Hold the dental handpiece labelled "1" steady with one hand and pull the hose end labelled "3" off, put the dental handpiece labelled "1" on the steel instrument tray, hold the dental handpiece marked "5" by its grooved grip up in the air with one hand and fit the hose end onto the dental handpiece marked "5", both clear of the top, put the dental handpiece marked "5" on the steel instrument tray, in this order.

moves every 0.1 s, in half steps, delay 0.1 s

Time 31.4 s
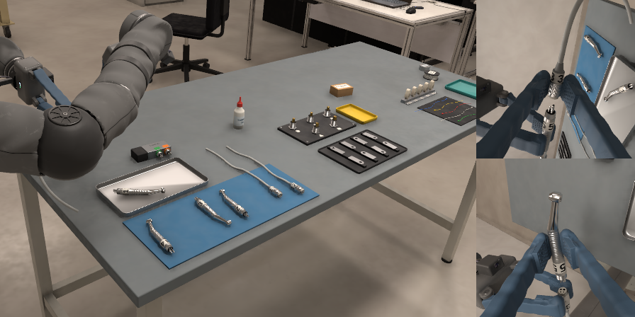C530 R434618508455575548562565457012e450581396 L421619491576526440487596524015e292606553

R498500500
hold
L500500502
L506498505498500498500
L511496507
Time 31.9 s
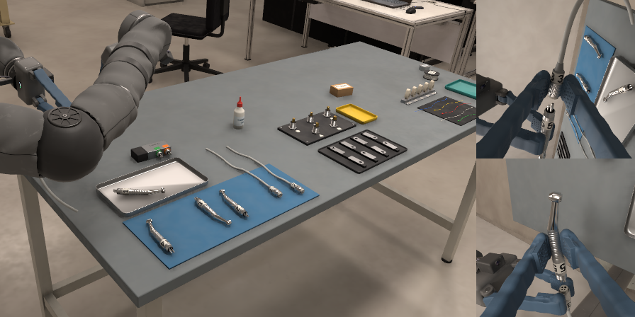C530 R434617508454575548562566457012e450582395 L421619491576526440486596524015e292606553

L511498507
L511498509
L507498509
L507498509
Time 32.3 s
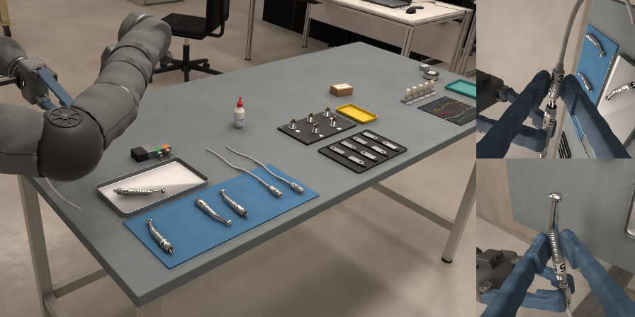C530 R434617508454575548562566457012e450582395 L423619492576525440487596523015e293607552

L507498509
L509498511
L511498513
L511496513500498498500
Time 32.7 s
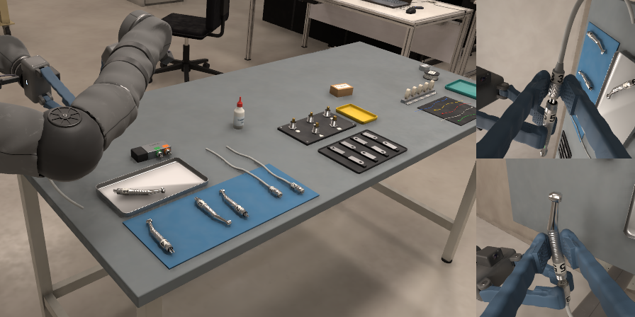C530 R434617508454575548562566457012e450581396 L424619493576525439487596523015e294608552

L510496515
L510496515502496498500
L510496517
L510496515
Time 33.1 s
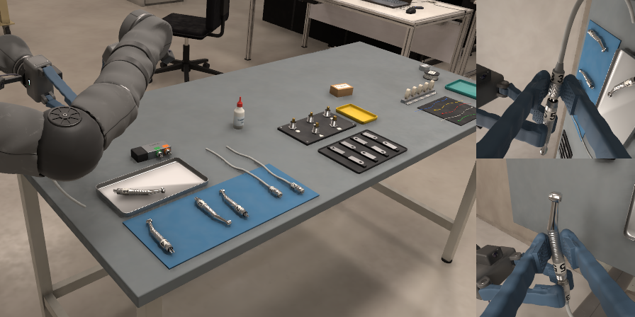C530 R435617509455575549562565457012e450581396 L425618494576525440487596523015e294608552

hold
hold
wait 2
L502498504500498500500
L498500500498500500500
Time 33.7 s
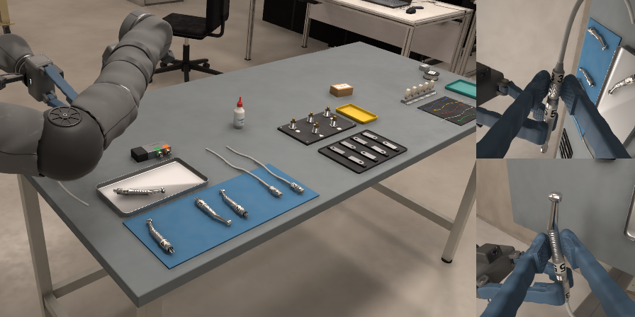C530 R434617509455575549562566457012e450581396 L426618495576525440487596524015e295608552

L494502495
L493502491498500502500
hold
hold
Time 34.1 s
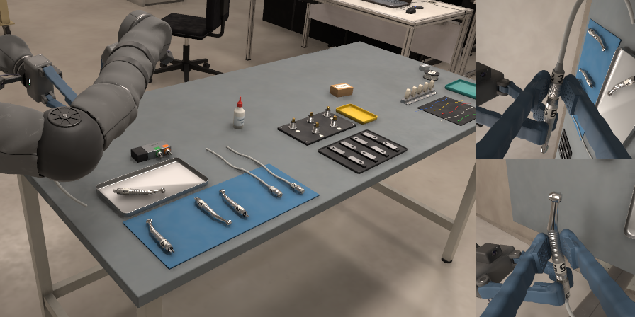C530 R434617508454575548562566457012e450582396 L425618494576524440487597523015e294608552

hold
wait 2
L498502496500500500519
hold
hold
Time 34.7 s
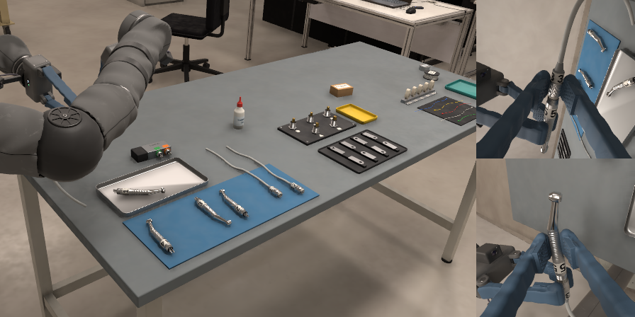C530 R433617508454575548562566457012e450582395 L425618494576525440486596522016e294608552

hold
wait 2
L487496511
L464488530
R500500500 L438478551
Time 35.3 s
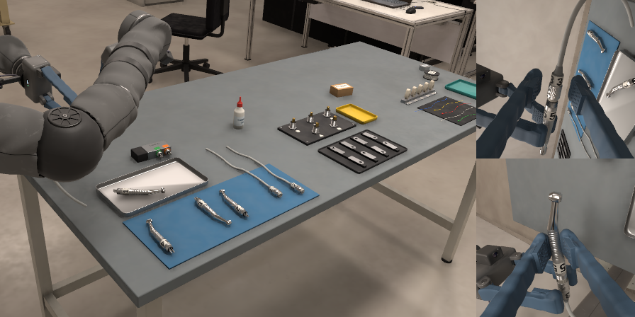C530 R434617508454575548562566457012e450582395 L424619494576525440486596522034e293608552

L418472565
R512508501496502498500 L411472570
R530522503489506495500 L416474567
R550536506483512490500 L436478551
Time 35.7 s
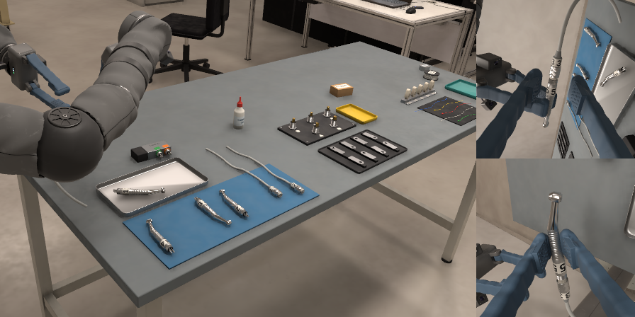C530 R434618508454575548562565457012e450582396 L412615504576525440486596522034e280606555

R560544505477516487500 L462486530
R564548503472520485500
R564550503468522482500
R562552503466524482500
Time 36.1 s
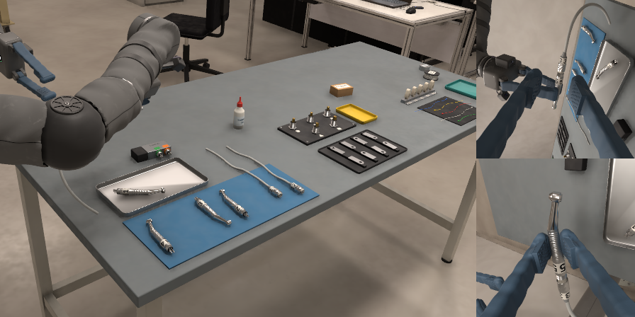C530 R443625509463583542562556444012e450579401 L404612510576525440486596522034e271604556

R560554503466524480500
R556556502466524480500
R552558502466524480500 L500500500500500498500
R546562501466524480500
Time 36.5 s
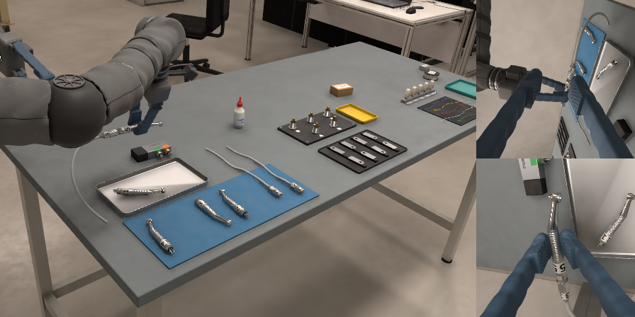C530 R453634510477593528557537427012e448575410 L404612510576525440486596522034e271604556

R544566501466524480500
R540572501466524482500
R536576500470522482500
R528578499474518485500
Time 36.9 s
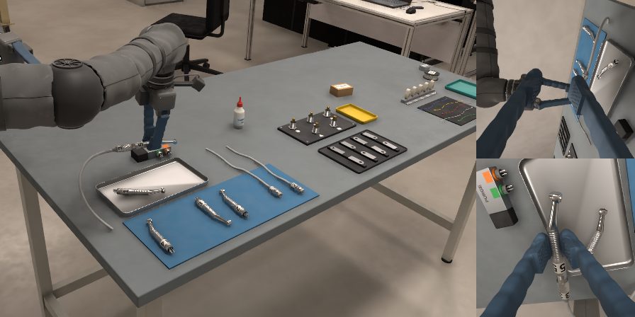C530 R461645510489599511549515414012e444575423 L404612510576524440487597523034e271605556

R522576499481514488500
R516572500487508492500
R512564499494504495500
R506552501
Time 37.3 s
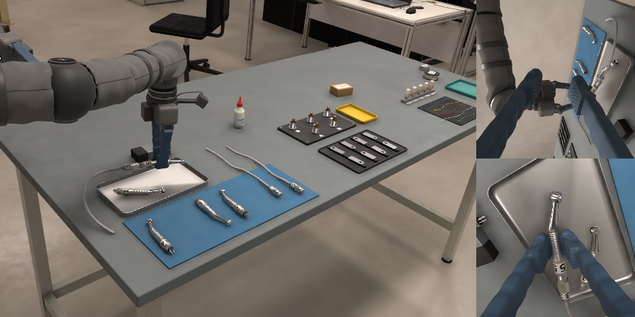C530 R465658510497600499541500409012e438579433 L404612511576524440487597523034e271605556

R502538500
R500526500
hold
hold
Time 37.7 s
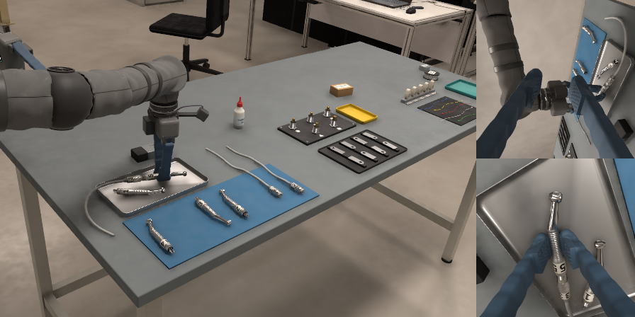C530 R466666510498600498541499409012e436583435 L404612511576524440487597523034e271605556

hold
R500500500
hold
R500500500500500500513
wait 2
R500500500
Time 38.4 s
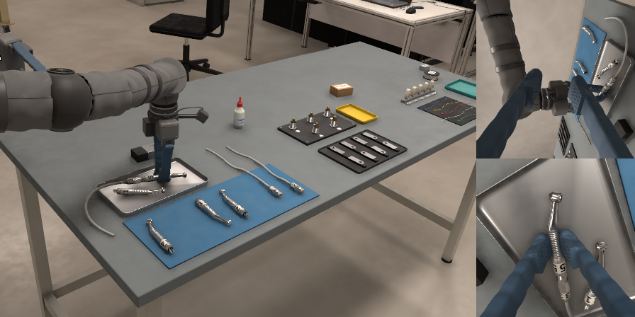C530 R466667510498600498541499409014e436584435 L404612511576524440487597522034e271605556

R500498500
R500480498502500502500
R501458494504500502500
R499432490508500503500
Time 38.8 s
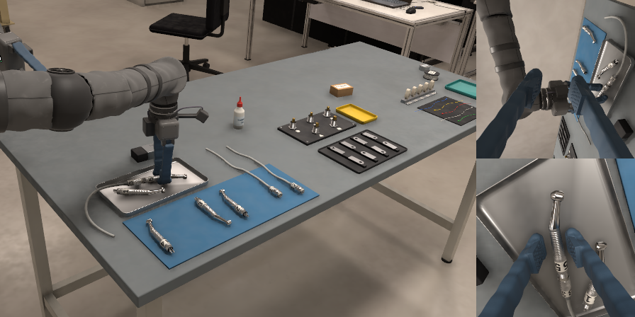C530 R466666510498600498541500409025e436583435 L404612511576524440487597522034e271605556

R496414483509500505500
R486402478513500508500
R477396471513500508500
R470402466513500508500
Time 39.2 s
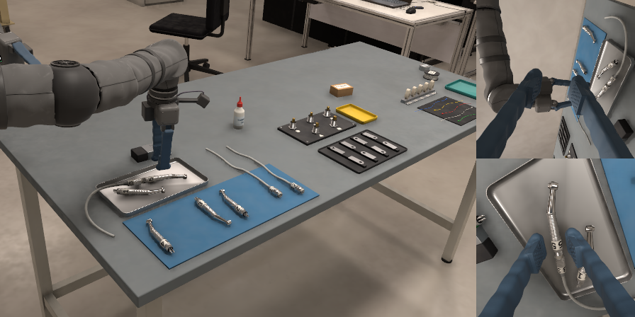C530 R466653507495600504541505409025e442577426 L404612511576524440487597522034e271605556

R466418466509500505500e526472428
R474446477506500505500
hold
hold
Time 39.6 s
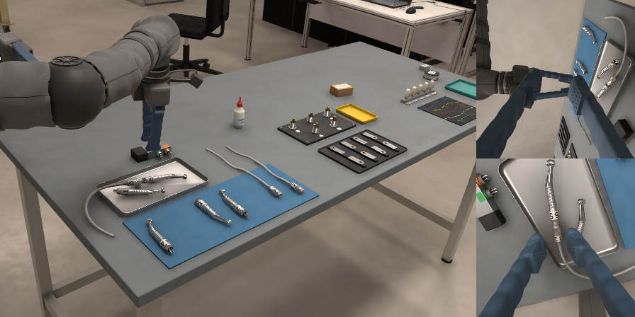C530 R460638502493599511540513409025e447571414 L404612510576524440487597522034e271605556

hold
hold
hold
hold
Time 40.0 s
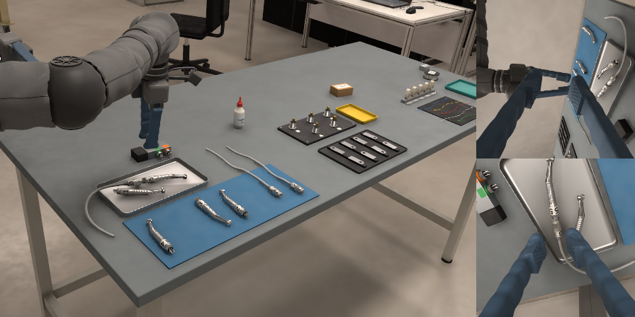C530 R460637502492599511540513409025e447571413 L404612510576524440487597522034e271605556

hold
hold
hold
hold
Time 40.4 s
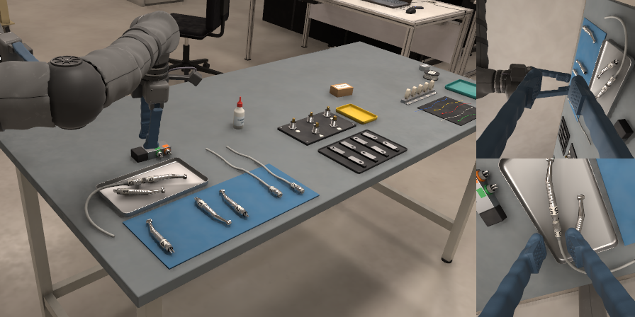C530 R460637502492599511540513409025e447571413 L404612510576524440487597522034e271605556

hold
hold
hold
hold
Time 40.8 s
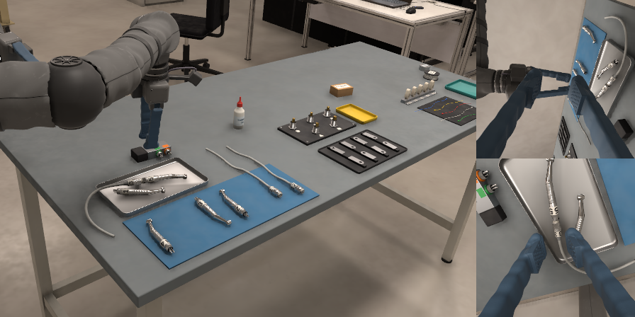C530 R460637502492599511540513409025e447571413 L404612510576524440487597522034e271605556

done
